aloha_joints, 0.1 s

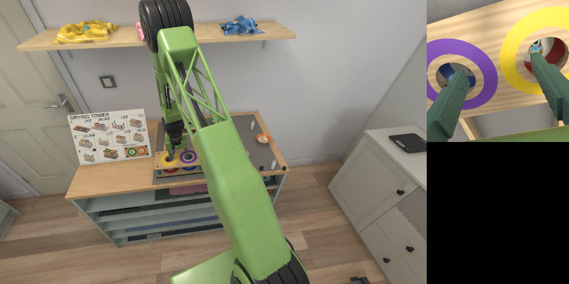R joints -4 50 117 -1 12 -159, 762 52 98, 0 0 -100, 27 96 0, 75. Torso joints 816. Base. Camera 16 162 921, 66 -28 -69, -39 -92 0
[-0.075, 0.880, 2.049, -0.014, 0.210, -2.782, 0.72, 0.816, 0.000, 0.000, 0.000]

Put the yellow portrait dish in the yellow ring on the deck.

[-0.062, 0.846, 2.042, -0.012, 0.252, -2.713, 1.00, 0.816, 0.000, 0.000, 0.000]
